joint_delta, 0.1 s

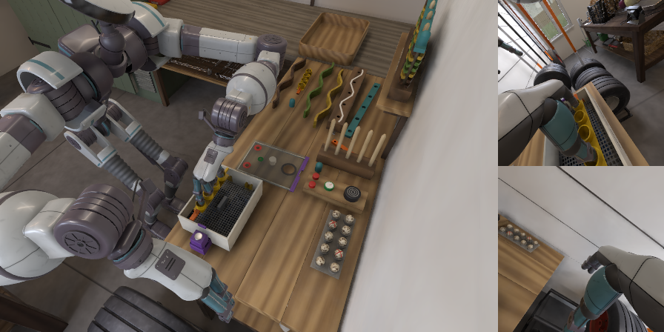R joints 133 74 -82 100 -100 75 -154, 750 -484 284, -1 0 -100, 100 0 -1, 119, tips 21 -14 152, 30 130 154, 6 130 155. L joints 115 25 -81 112 88 -61 -5, 570 -167 111, 0 1 -100, 1 100 1, 65, tips 22 -1 154, 22 -115 155, 9 -56 78. Torso joints 353. Base. Camera 930 -586 880, -29 56 -78, 90 44 -2

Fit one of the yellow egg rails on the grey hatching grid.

Rt500500500m500500500 L496501498500495503499485t500486501i501515501m500500500 B500500500
